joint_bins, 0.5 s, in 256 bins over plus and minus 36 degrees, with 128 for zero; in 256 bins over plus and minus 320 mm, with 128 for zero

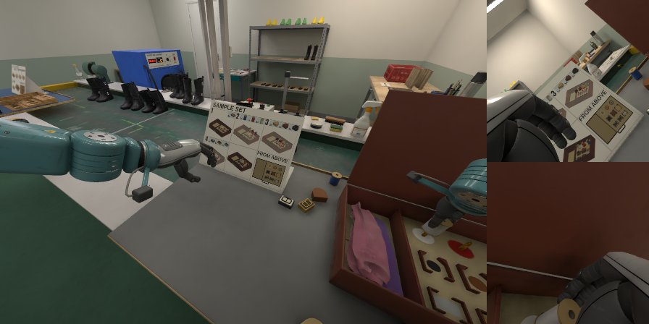R joints 84 88 -82 120 48 -94 99, 411 -519 102, -1 -5 -100, 38 -92 5, 26, tips 15 28 123, 22 68 125, 4 70 125. L joints 143 47 -140 127 24 -18 92, 500 108 204, 31 -28 -91, -66 62 -42, 41, tips 15 -19 124, 21 -75 125, 4 -75 125. Torso joints 292. Base. Head 0 37. Camera 161 0 490, 80 0 -60, 0 -100 0

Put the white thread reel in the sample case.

123 127 125 127 124 134 133 28 128 128 128 128 128 128 128 128 128 128 128 128 128 128 128 128 110 128 128 128 128 128 128 128 128 128 128 128 128 128 128 128
